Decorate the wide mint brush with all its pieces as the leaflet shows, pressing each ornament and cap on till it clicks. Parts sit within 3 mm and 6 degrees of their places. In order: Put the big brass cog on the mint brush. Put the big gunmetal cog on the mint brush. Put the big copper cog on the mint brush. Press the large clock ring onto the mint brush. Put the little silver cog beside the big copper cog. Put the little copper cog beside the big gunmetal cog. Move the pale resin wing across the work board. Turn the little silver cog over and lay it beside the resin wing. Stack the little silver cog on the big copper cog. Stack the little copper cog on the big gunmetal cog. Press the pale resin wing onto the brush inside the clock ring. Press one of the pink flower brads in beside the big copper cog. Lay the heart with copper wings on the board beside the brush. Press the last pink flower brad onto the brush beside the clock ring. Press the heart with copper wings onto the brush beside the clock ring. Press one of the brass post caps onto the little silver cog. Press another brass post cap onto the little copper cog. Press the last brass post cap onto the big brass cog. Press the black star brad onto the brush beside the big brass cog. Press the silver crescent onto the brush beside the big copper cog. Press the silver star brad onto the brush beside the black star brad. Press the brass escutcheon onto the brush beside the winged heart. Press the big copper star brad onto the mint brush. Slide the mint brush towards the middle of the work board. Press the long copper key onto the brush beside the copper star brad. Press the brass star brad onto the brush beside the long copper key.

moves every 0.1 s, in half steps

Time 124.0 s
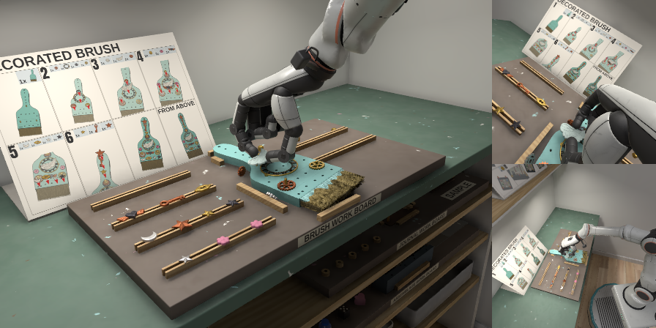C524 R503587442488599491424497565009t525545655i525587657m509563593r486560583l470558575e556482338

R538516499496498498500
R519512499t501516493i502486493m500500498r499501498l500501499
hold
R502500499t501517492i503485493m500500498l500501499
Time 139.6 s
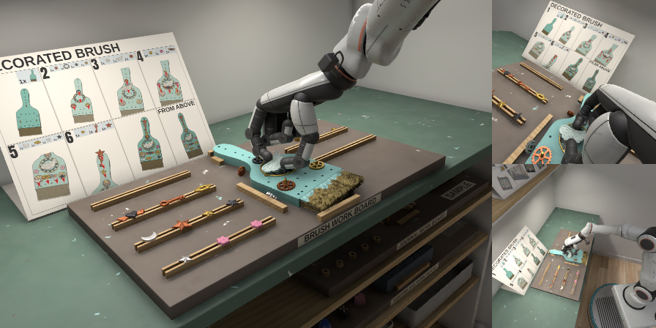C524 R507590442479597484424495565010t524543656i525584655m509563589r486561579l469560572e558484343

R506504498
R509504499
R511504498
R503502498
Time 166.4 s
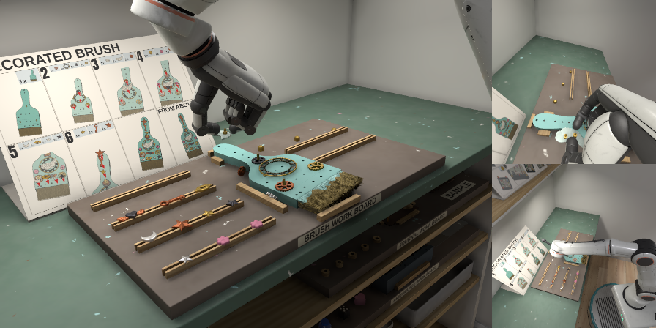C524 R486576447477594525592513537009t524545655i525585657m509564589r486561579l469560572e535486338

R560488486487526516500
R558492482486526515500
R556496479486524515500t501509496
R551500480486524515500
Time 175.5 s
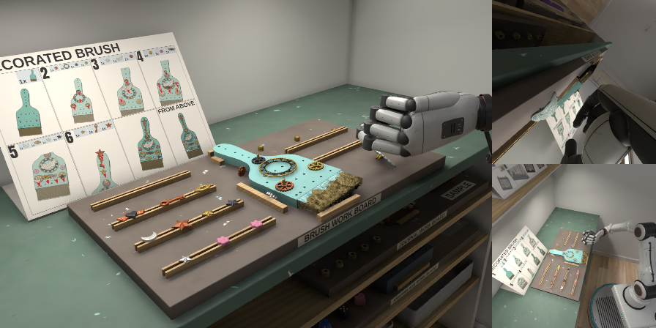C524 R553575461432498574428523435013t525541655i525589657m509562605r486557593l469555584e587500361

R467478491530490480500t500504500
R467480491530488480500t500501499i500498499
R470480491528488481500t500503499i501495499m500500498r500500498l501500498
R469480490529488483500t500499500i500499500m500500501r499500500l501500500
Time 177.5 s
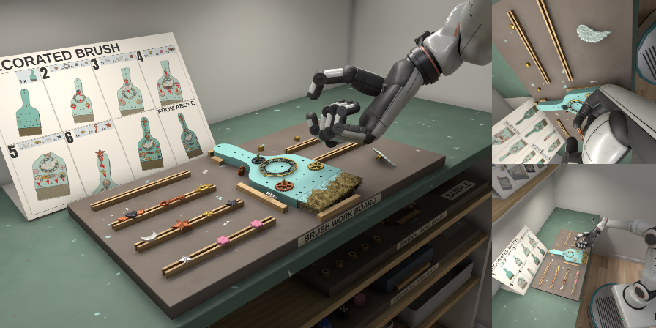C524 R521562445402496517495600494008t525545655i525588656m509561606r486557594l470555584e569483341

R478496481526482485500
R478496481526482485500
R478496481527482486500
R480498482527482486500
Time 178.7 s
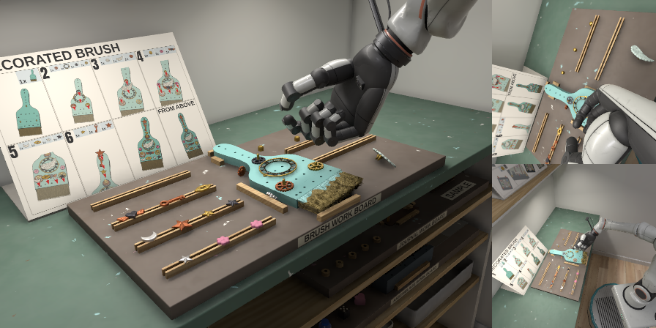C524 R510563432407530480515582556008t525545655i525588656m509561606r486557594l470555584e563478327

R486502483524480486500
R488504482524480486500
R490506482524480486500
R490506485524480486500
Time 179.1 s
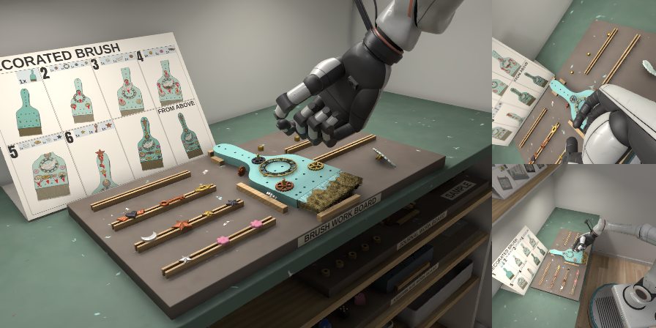C524 R508565428414544473513568572008t525545655i525588656m509561606r486557594l470555584e562477323

R490506485523478487500
R490506485521478485500
R493506486523480484500
R493506486524478486500
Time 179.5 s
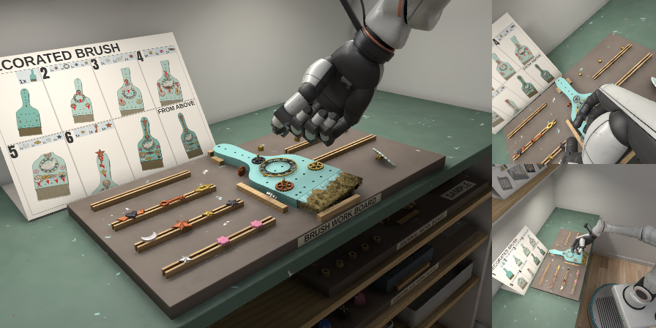C524 R506567425425559469507553584008t525545655i525588656m509561606r486557594l470555584e561477319

R493506486524478486500
R493506490521478485500
R495506489523478484500
R493508490523478484500
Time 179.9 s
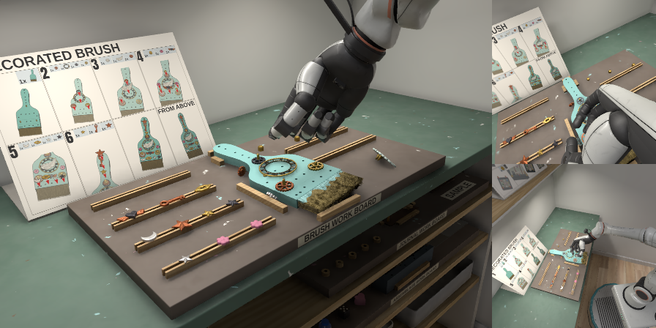C524 R506570423438572468497538593008t525545655i525588656m509561606r486557594l470555584e561476316

R495506489521478485500
R496506491521478485500
R497508492521478485500
R495508493521478485500
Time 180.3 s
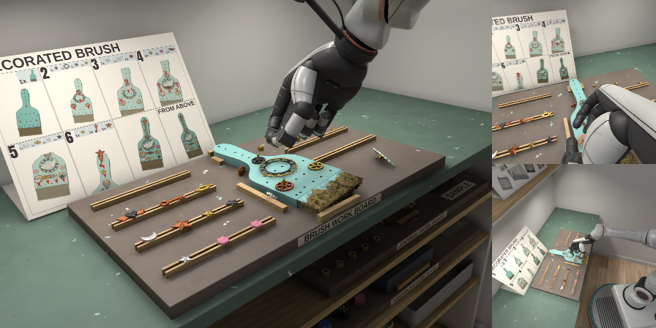C524 R505572421452583472484524596008t525545655i525588656m509561606r486557594l470555584e561476313

R497508495521478485500
R497510495521478485500
R497512495519478485500
R498512497519478485500
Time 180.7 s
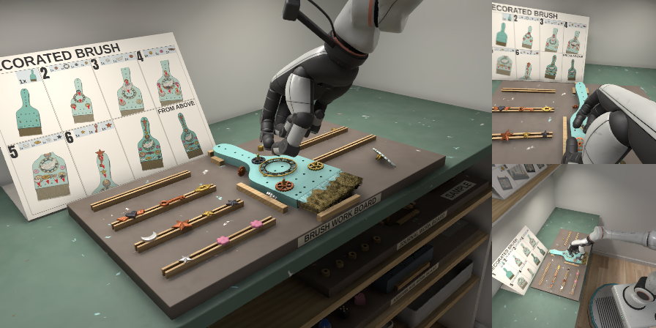C524 R505575421467592478470512595008t525545655i525588656m509561606r486557594l470555584e561476311

R499512498519478485500
R497512499520478484500
R497512499520478484500
R497512499519478485500
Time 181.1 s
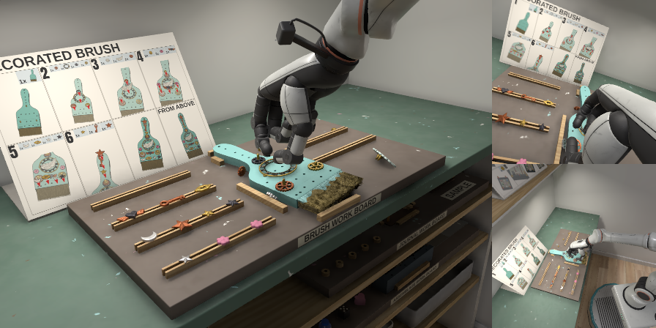C524 R506578421482598488455503589008t525545655i525588656m509561606r486557594l470555584e561476310

R497512499519478485500
R498512501518478483500
R497510502514480485500
R497510502514484488500
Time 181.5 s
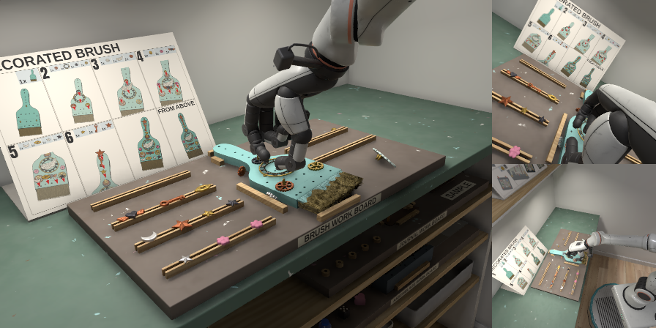C524 R506581422494600498441499581008t525545655i525588656m509561606r486557594l470555584e560476310

R498508501510488490500
R497506499507490495500
R498516501503496498500
R500526500
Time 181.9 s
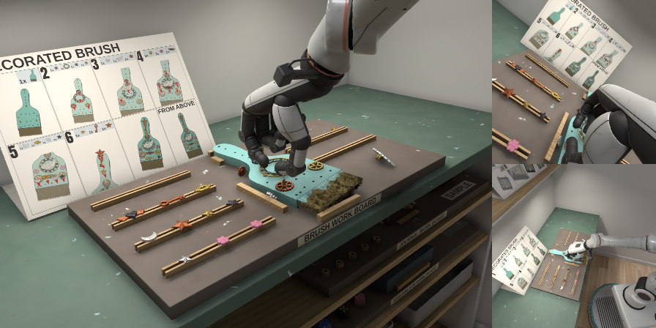C524 R505584423499600502437497578008t525545655i525588656m509561606r486557594l470555584e560476310

R499526498500500500500
R502518499
R502508499
R500502500
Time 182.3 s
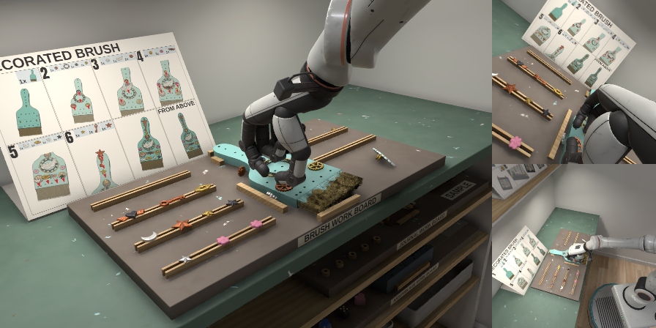C524 R506588423499600502437497577008t525545655i525588656m509561606r486557594l470555584e560476312

hold
hold
R499508498501498502500
R498518497501496502500
R497524495501496502500
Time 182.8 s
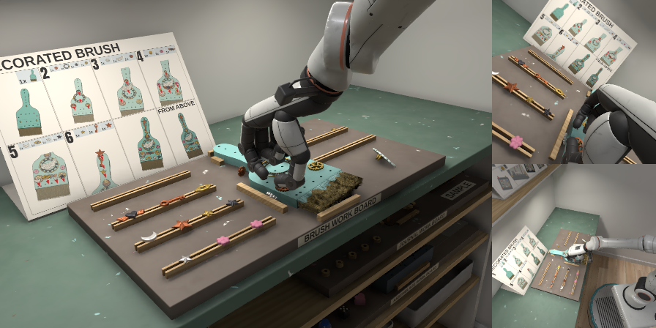C524 R505590423498600503436497576008t525545655i525588656m509561606r486557594l470555584e559476314

R497522495501496502500
R499518496
R499512498
R500508500
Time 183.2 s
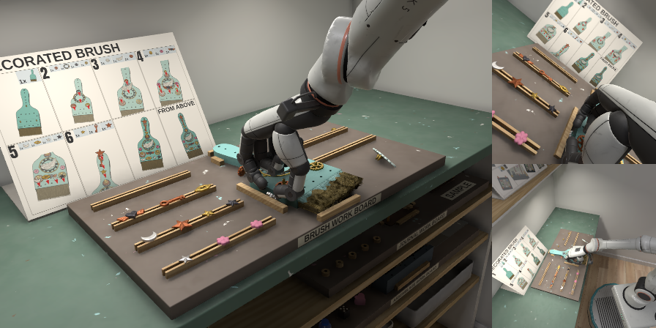C524 R505594422497600503434496575008t525545655i525588656m509561606r486557594l470555584e559476316

R500508500
R502506499
hold
hold
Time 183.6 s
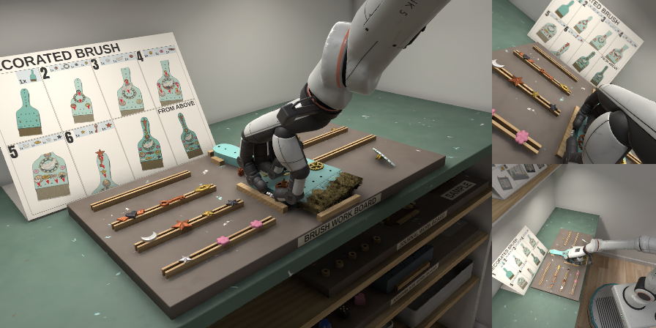C524 R505595422497600503434496575008t525545655i525588656m509561606r486557594l470555584e558476316

R500500500
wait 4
Rt499501499
R502500499
hold
hold
Rt500502500i500498500
Rt500504500i500496500
Rt500504501
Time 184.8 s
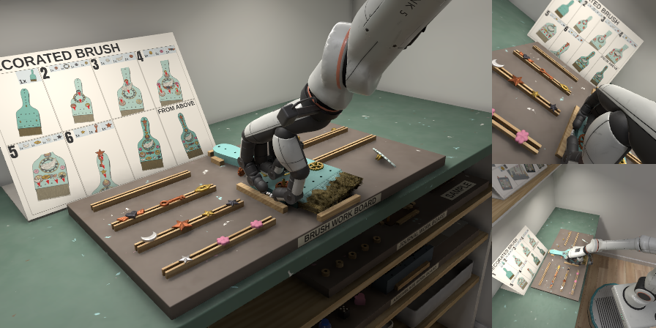C524 R505596422497600503434496575004t525548654i525586656m509561606r486557594l470555584e558476316

Ri500495500
Rt499503500i500495500
R500502500t499500499i500499499m500501499
Rt500502498i501497498m500500496r500500497l501501497
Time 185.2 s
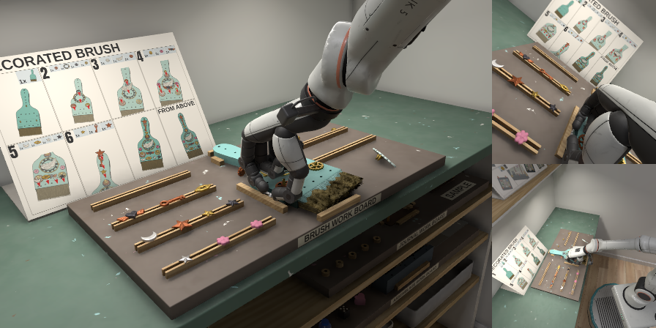C524 R505595422497600503434496575003t525549655i525584657m509562605r486557594l470555584e558476316

Rm500499495r500500496l501501496
Rt500504499i500496499m500500495r500500496
R501496497i500496499m500500495r500500496l500501496
R501490497m500500495r500500496
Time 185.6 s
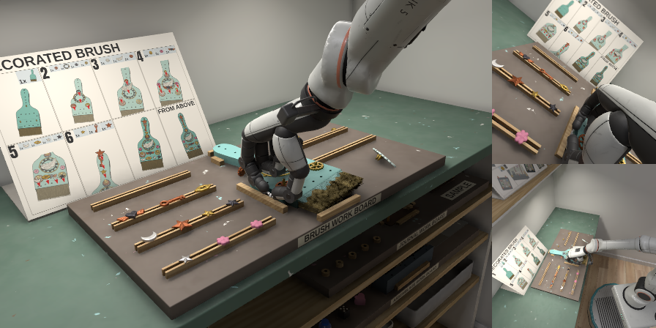C524 R505595422497600503434496575001t524550654i525584657m509562598r486557588l470557579e558476316

R498484497m500500496r500501496l500501497
R495480496t500501500m500501497r500501497l500501497
R493478493t500501500i500499500r500502498
R492482488t500500501i500499501m499500510r500499508l501498508
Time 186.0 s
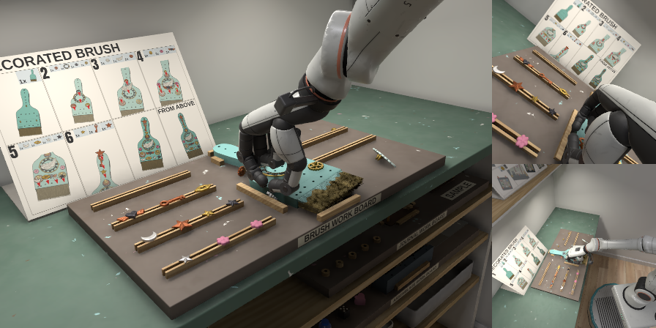C524 R504591421497600503434496575000t525552654i526580656m509562595r486559585l469558576e559476314

R496490491t500503501i500497501r500499509
Rt500504501i501496501
R500498500t500504500i501495500m500501503
Rt500504500i501495500
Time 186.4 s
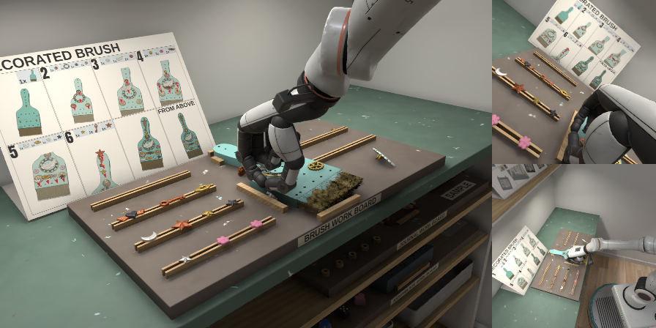C524 R503590420497600503434496575000t525556655i527576657m509562605r486557594l470556585e560476312

Rt499499500i499502500
R501496497505500494500t499493500i498508500
R499490496513500484500t500489501i498511499
R500486500517500479500t500491500
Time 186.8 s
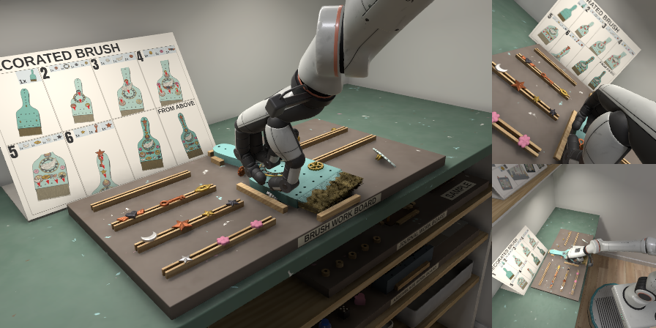C524 R503589420505599509434496575004t524549655i525585657m509562606r486557594l470556585e560476310

R503484505518500480500
R508488509516500482500i500502500
R507496507515500483500
R506502505513500484500
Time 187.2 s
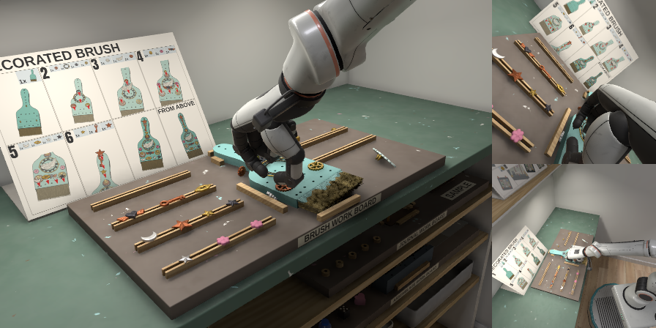C524 R506588422518596520434496575008t524545655i525587656m509562606r486557594l470556585e561476307

R505504504514500485500
R504506502511500488500
R501506502508498490500
R501504502
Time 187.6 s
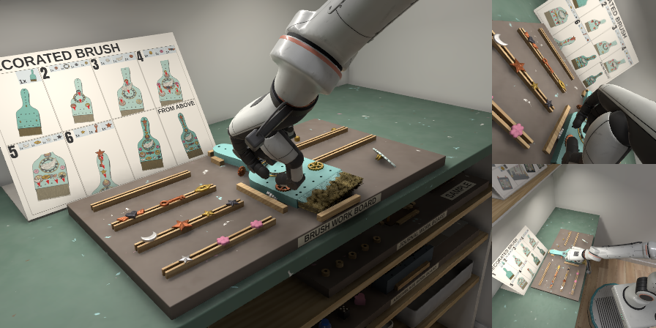C524 R506589424525593527433497574008t524545655i525588656m509562606r486557594l470556585e561476308

R500502500502500499500
hold
hold
R497508495500504500500
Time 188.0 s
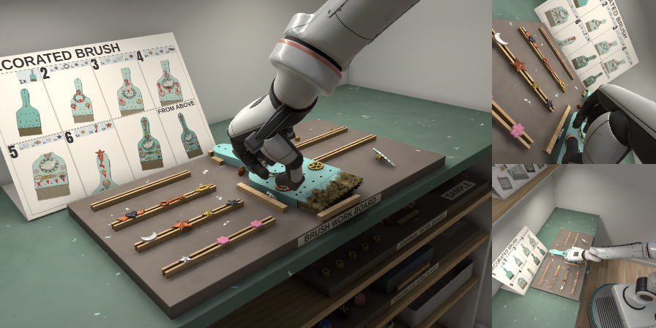C524 R506589423525593527434496575008t524545655i525588656m509562606r486557594l470556585e560476308

R493516493500508500500
R494520495
R495518496
R499514498
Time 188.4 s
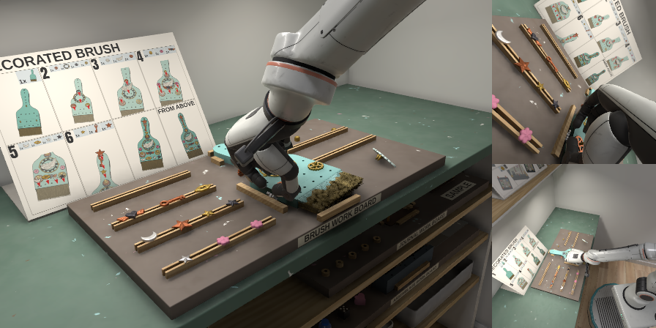C524 R505593422526593526436497577008t524545655i525588656m509562606r486557594l470556585e559476310

R502512499
R503508501
R503504501
R501504502
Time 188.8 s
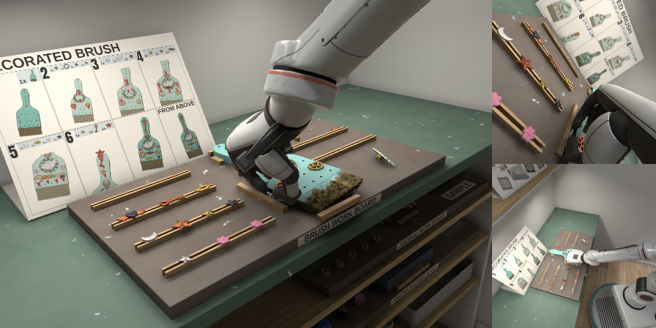C524 R505595423526593526436496577008t524546654i525588656m509562606r486557594l470556585e558476311

hold
R500504500
Rt501500501
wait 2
R503502501
Ri499500500
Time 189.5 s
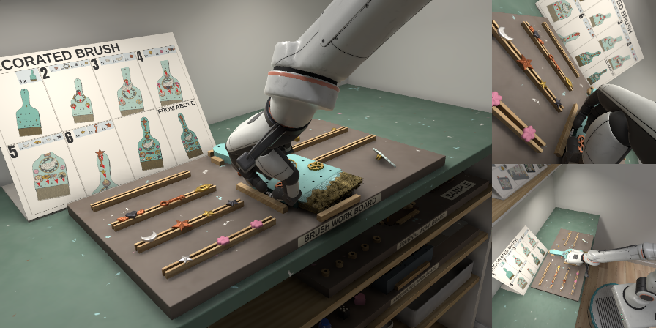C524 R505595423526593526436496577008t524546654i525588656m509562606r486557594l470556585e558476311

R504502502
Rt502500502
hold
hold
R500498500t501500502
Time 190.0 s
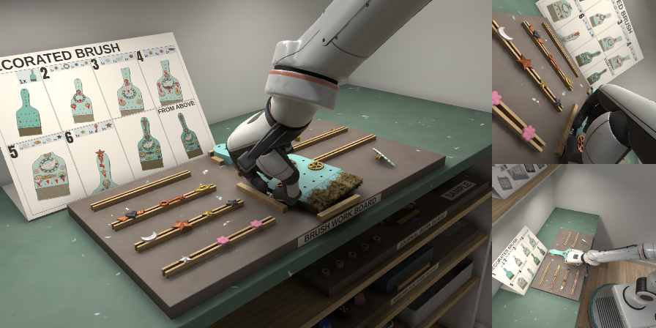C524 R506595423526593526436496577008t525546654i525588656m509562606r486557594l470556585e558476311

R498496497
R498498497496500505500
R499498498492500510500
R503498501491500511500t501499501
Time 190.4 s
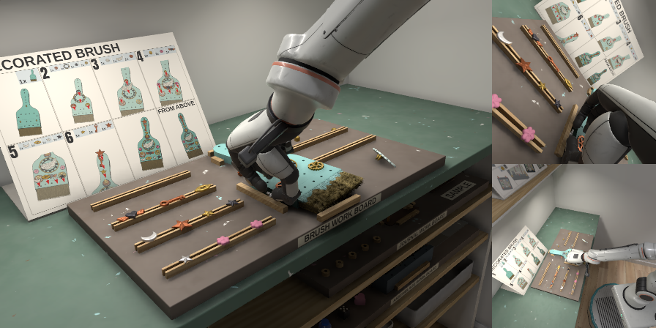C524 R505594422523594523436497577007t525546656i525588656m509562606r486557594l470556585e559476311

R503498501491500511500
R501498502492500510500t500499499
R501500502492500510500
R501500502491500511500t499500499
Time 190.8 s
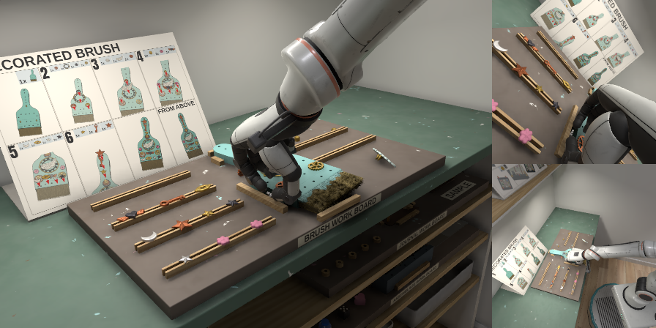C524 R505595422516597517436497577008t525546655i525588656m509562606r486557594l470556585e559476311

R503500501491502511500
R500498500492500513500
R502500499488500515500
R503500501485500517500
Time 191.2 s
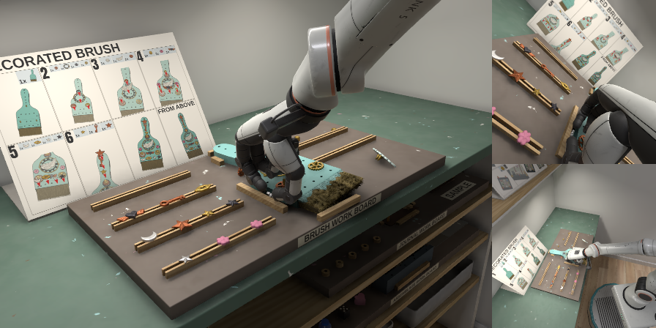C524 R505595422507599510437496577008t525546655i525588656m509562606r486557594l470556585e559476313

R501500502485500520500
R498500504
R498500504498500504500
R495500503
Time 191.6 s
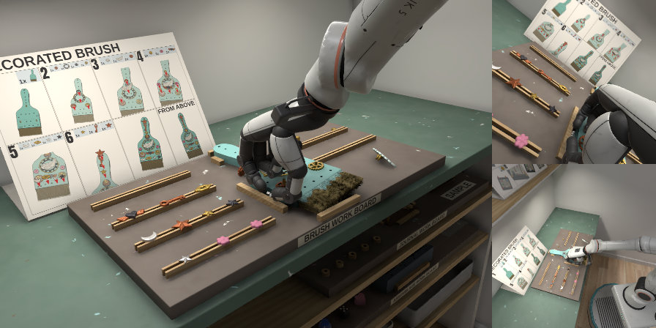C524 R504595422498600503437496577008t524546655i525588656m509562606r486557594l470556585e558476316

R493500507
R488500511
R486500515
R484500518
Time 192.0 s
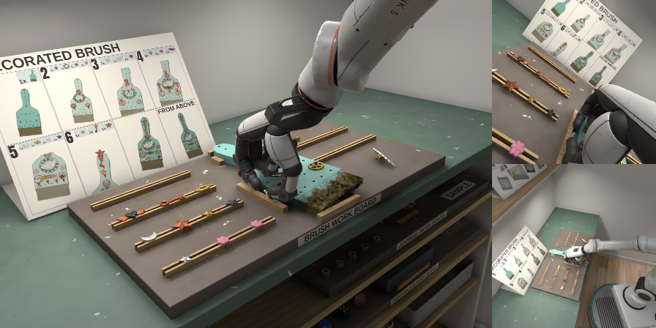C524 R502595424498600503437496577009t524545655i525588656m509562606r486557594l470556585e557477318

R482502520t500501499
R480502521t500501499
R482498520
R485498517501502502500
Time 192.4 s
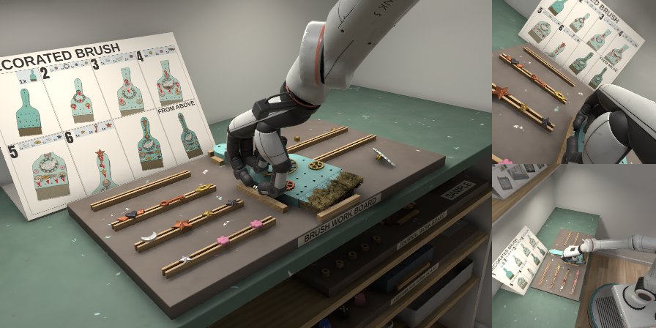C524 R498595429498600503437497577008t524546654i525588656m509562606r486557594l470556585e555478323

R487498516501504502500
R489498512500504500500
R495498506500504500500i501500500
R500498500501506502500
